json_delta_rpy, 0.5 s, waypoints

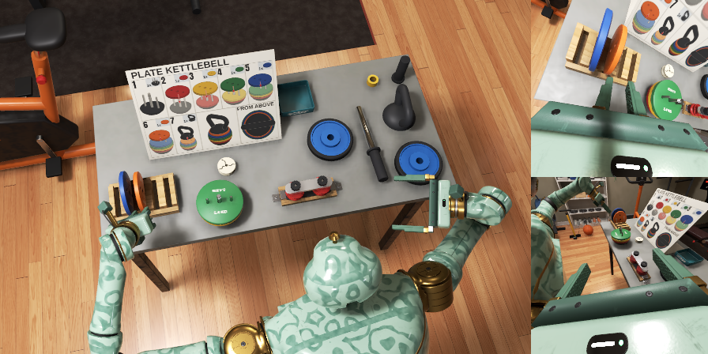R 343 -219 268, 43 85 -29, 90 -37 24, 110. L 568 406 138, 62 -25 -74, -7 -96 27, 24. Base. Camera 13 229 1462, 38 -12 -92, -31 -95 0

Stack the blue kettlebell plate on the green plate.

{"right": {"position": {"x": 0.1, "y": -0.1, "z": 0.0}}, "left": {"position": {"x": 29.0, "y": 41.6, "z": 6.8}, "rotation": {"roll": 14.4, "pitch": -6.7, "yaw": -2.2}}}
